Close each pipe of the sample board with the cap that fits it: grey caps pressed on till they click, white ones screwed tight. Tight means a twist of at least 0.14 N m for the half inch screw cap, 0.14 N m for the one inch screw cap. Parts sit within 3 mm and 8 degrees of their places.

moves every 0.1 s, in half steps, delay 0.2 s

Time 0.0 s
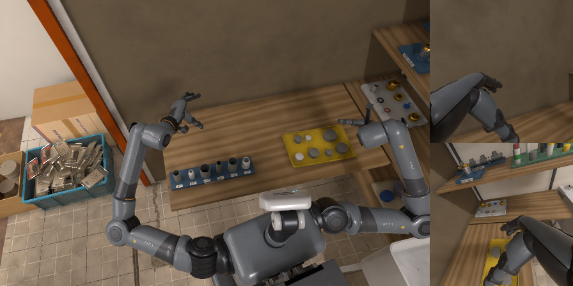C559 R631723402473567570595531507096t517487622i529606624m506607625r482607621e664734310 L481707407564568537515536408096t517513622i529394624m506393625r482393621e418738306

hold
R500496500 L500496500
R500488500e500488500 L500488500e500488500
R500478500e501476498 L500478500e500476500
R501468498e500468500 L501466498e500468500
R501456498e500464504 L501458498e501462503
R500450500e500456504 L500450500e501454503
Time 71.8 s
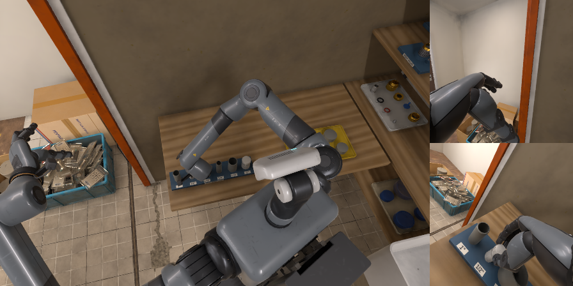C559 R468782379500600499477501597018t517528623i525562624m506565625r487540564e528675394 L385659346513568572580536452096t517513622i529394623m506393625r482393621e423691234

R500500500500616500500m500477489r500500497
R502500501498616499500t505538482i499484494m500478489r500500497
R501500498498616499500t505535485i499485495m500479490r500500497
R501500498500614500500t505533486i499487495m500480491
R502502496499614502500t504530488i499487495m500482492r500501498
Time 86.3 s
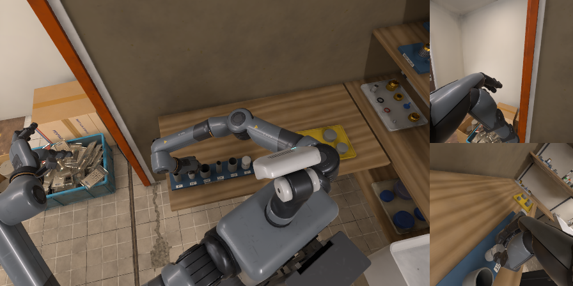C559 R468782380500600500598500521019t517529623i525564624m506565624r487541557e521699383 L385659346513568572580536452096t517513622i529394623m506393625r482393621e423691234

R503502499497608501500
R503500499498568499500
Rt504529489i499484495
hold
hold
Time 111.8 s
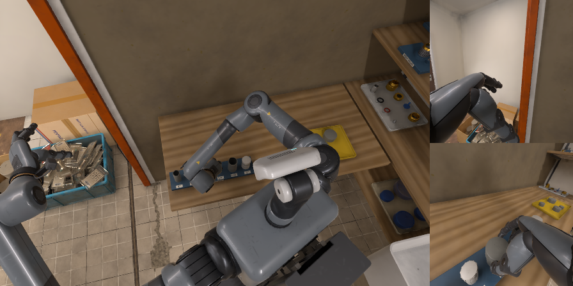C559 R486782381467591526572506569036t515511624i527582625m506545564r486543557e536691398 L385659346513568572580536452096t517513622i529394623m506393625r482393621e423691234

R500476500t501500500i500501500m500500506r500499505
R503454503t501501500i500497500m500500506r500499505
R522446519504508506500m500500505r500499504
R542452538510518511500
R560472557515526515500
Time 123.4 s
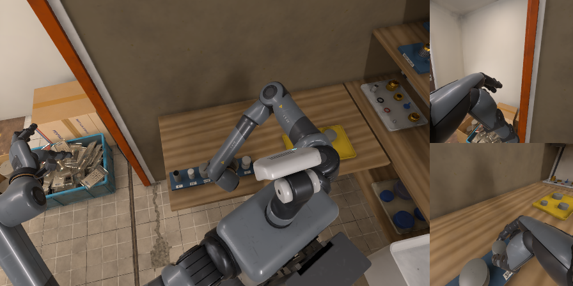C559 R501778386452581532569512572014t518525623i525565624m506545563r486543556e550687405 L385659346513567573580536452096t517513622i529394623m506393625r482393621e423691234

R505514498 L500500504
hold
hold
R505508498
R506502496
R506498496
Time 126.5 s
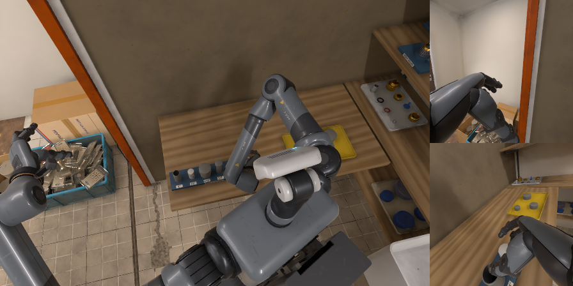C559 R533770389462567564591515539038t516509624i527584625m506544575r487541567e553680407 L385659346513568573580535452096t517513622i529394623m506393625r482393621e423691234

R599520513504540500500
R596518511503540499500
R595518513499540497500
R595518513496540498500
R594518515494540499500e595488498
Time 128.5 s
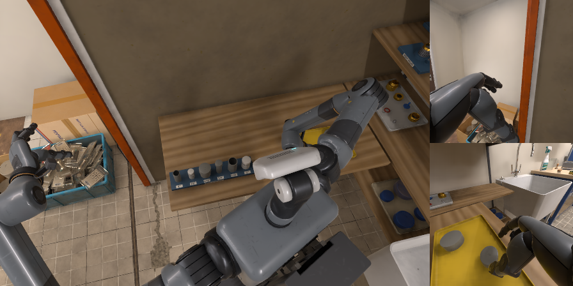C559 R611784402532582547575509435038t516509624i527584625m506544575r487541567e619671393 L385659346513568572580536452096t517513622i529394623m506393625r482393621e423691234

R520522529
R517534525
R511540516
R505540509
R501534503
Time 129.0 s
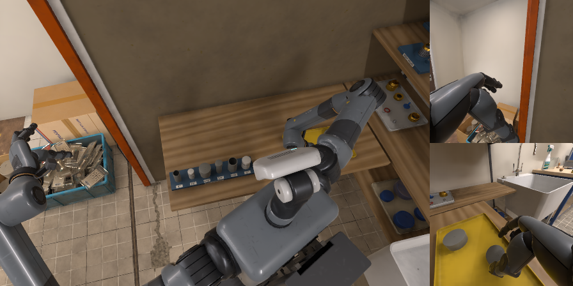C559 R614789406532582547575509435038t516509624i527584625m506544575r487541567e616675395 L385659346513568572580536452096t517513622i529394623m506393625r482393621e423691234

R499520497
hold
R500500500
hold
hold
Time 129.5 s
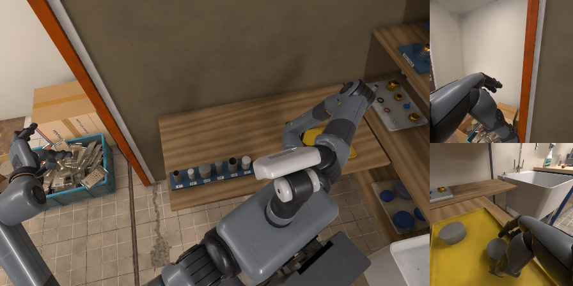C559 R615795407532582547575509435038t516509624i527584625m506544575r487541567e614678397 L385659346513568572580536452096t517513622i529394623m506393625r482393621e423691234

hold
Rt500507500i499494500
R500502500t500513500i499489500
Rt500512500i499488500
Rt501502500i500497500
Rt502517497i499482496m500500498r500500498
Rt503534490i497467489m500500497r500500497
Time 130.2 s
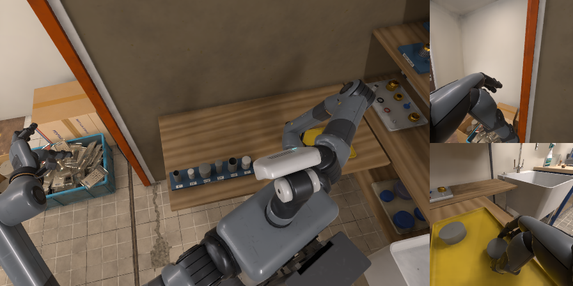C559 R615795407532582547575509435028t516517624i526577625m506544575r487541567e614678397 L385659346513568573580536452096t517513622i529394623m506393625r482393621e423691234

Rt505541486i497460484m500500497r500500497
Rm500500497r500500497
R501488498t507542484i496457481m500500497r500500497
R501468498m500500497r500500497
R490448502503494497500t510541484m500500497r500500497
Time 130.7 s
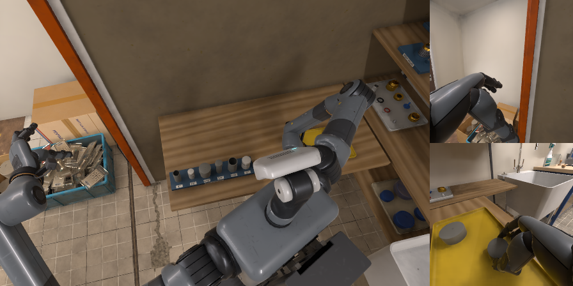C559 R615795407532582548575509435024t513519623i526576625m506544570r487541563e615677397 L385659346513568572580536452096t517513622i529394623m506393625r482393621e423691234

R467436505510484493500t512539486i497458483m500500497
R444444508517472490500t512537487i497460484m500500497r500501497
R424460510523462486500t512535489i497462486m500500497e466516527
R410474511525456487500t511533490i497465488e447528540
R406480505523456493500t510531491i497466489m500501498r500501499
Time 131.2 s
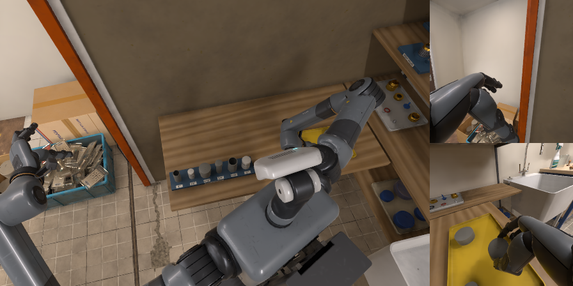C559 R604780409526574562587510452024t513520623i526576625m506544565r487541558e615674397 L385659346513568573580536452096t517513622i529394623m506393625r482393621e423691234

R404482500518456495500t508530491i497467489
R407482492512458499500i497468490r500501499e428516534
R407480488507458499500t507532490i497465488
R408480486503460499500t508536488i497462486
R409482484498460499500t508538487i497461484
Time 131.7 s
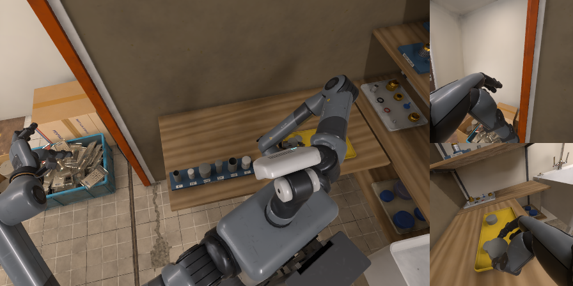C559 R580775409502564577599512488025t515519623i526576625m506545563r486543556e596680406 L385659346513568572580536452096t517513622i529394623m506393625r482393621e423691234

R410482480496460500500i497460484
R411480474492460499500
R411478470486460496500e440482509
R415478465482458492500e437472505
R417476460479458489500e445468502
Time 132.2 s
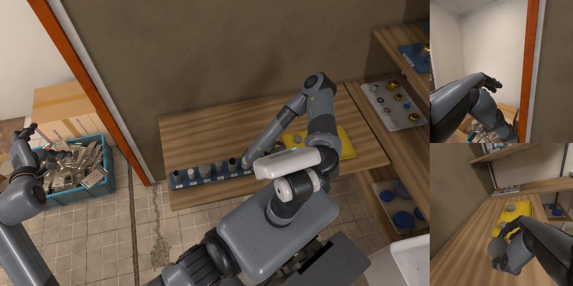C559 R552769402473569567595511528025t515519623i526576625m506545563r486543556e581679409 L385659346513568572580536452096t517513622i529394623m506393625r482393621e423691234

R426478459479462489500t509537487i497461485
R438482466481468489500
R459488478486478492500
R481496489
hold
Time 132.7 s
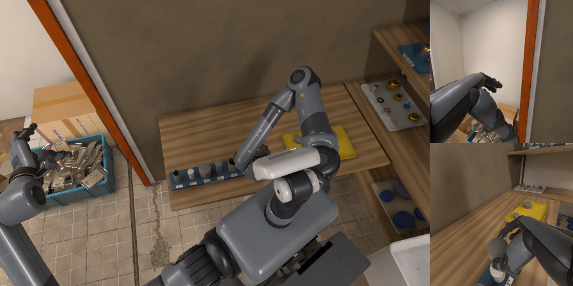C559 R534765392463581545584509554025t515519623i526576625m506545563r486543556e570672409 L385659346513568572580536452096t517513622i529394623m506393625r482393621e423691234

R502500501
hold
R488500497
R464502493
R444504489
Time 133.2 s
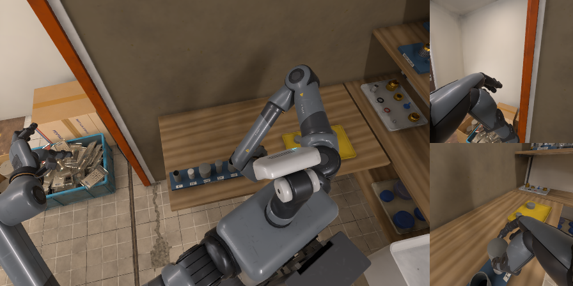C559 R533765391462582543583509556025t516519623i526576625m506545563r486543556e569672409 L385659346513568572580536452096t517513622i529394623m506393625r482393621e423691234

R430508485
R438518488500498500500
R461530494
R483532495
R496528498
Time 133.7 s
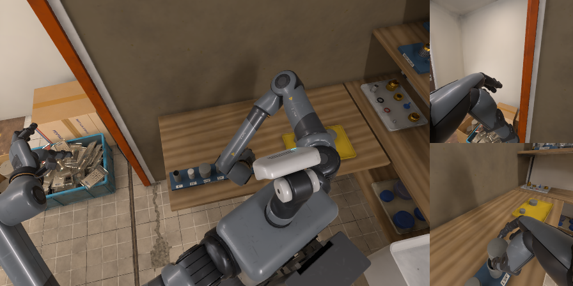C559 R518768388462582543582508556025t516519623i526576625m506545563r486543556e556679407 L385659346513568572580535452096t517513622i529394623m506393625r482393621e423691234

R502522501
R502520501
R500514500
hold
R501502498
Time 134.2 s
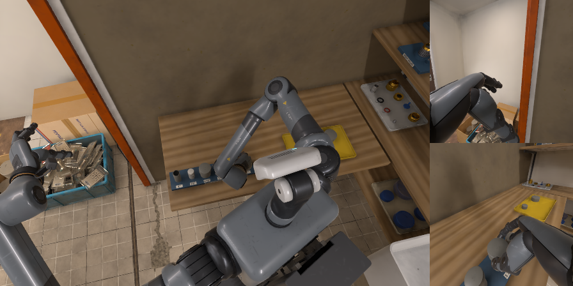C559 R517775388462582543582509556025t516519623i526576625m506545563r486543556e554684407 L385659346513568572580536452096t517513622i529394623m506393625r482393621e423691234

hold
hold
R500508500
R500514500
R500518500
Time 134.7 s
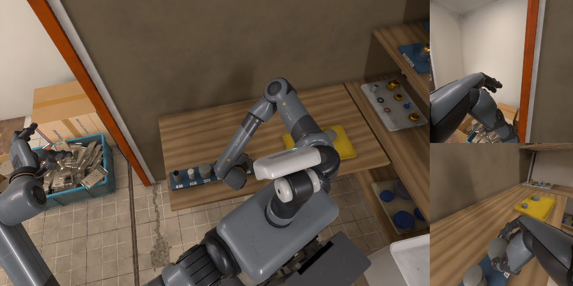C559 R517777388462582543582509556025t516519623i526576625m506545563r486543556e553684407 L385659346513568572580536452096t517513622i529394623m506393625r482393621e423691234

R500518500
R500518500
R500520500
R500520500t507539486i497459483
Rt503540486
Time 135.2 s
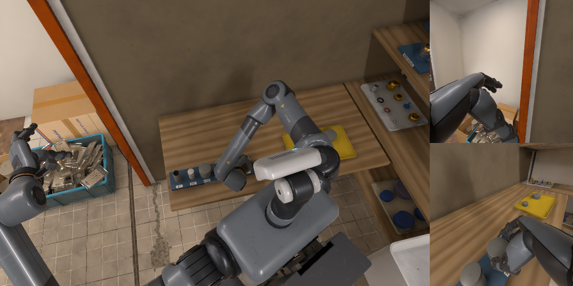C559 R517779387462581544582509556025t518519623i526576625m506545563r486543556e552687406 L385659345513567573580536452096t517513622i529394623m506393625r482393621e423691234

R499516502
Rt503541485
hold
R499510502
R499504502i497458483
R499498502
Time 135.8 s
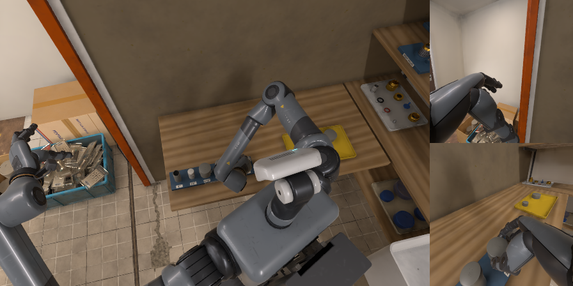C559 R517779387462581544582509556025t517519623i526576625m506545563r486543556e552687406 L385659345513567573580536452096t517513622i529394623m506393625r482393621e423691234

R500494500
hold
R500496500t506539486i496460484
Rt507538487i497461485
hold
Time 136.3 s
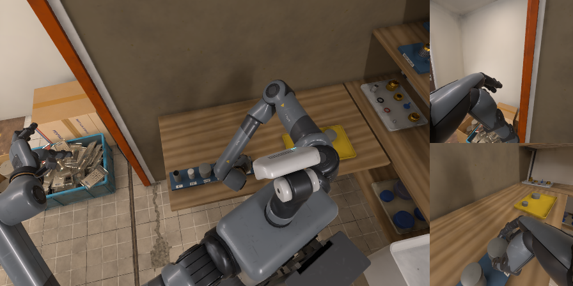C559 R517779388462582542583509556025t515520623i526576625m506545563r486543556e553686406 L385659346513568572580535452096t517513622i529394623m506393625r482393621e423691234

Rt505529492i497470491
R500500500t501510498i499489498
R500502500t500499500i500501500 L501500498
Rt500499500i500501500
Rt500499500i500501500
Rt500498500i500501500
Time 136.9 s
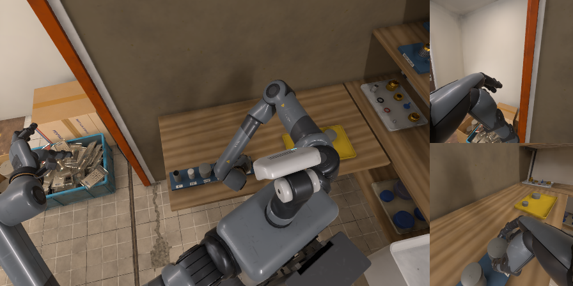C559 R517779388462582543582509556028t515517623i526579625m506545563r486543556e553686406 L385659346513568573580536452096t517513622i529394623m506393625r482393621e423691234

Rt501494500i501505500m500499502r500499502
Rt502492500i501507500m500499505r500499505
Rt501495500i500504500m500500506r500497506
R501488498t501499500i500499500m500500506r500498506
R501468498i500496500m500500506r500499505
R510452502502508501500m500499505r500500504
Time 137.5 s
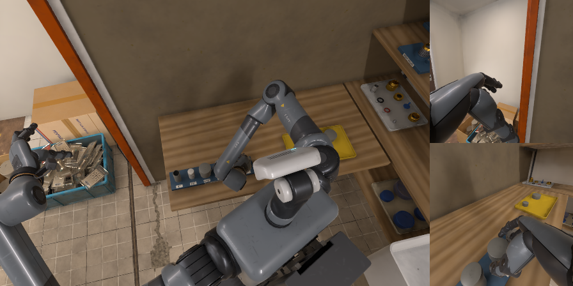C559 R517779388462582543582509556038t516510623i527585625m506544569r487540562e553686406 L385659346513568572580536452096t517513622i529394623m506393625r482393621e423691234

R525448509505522502500e517468505 Le499500502
R538460512507536505500e508466501
R549484517510546507500e496476498
R555504520513550506500e498494499
R558514521513554506500t500501500e514514504
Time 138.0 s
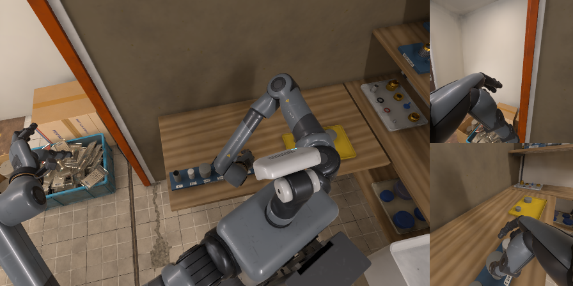C559 R523768390469579552591510540035t516511623i527581625m506543575r487540566e555678407 L385659346513568573580536452096t517513622i529394623m506393625r482393621e423691234

R564518524512554503500
R570518529513552501500
R578520532511550500500
R583522534511548500500
R586522533509544500500
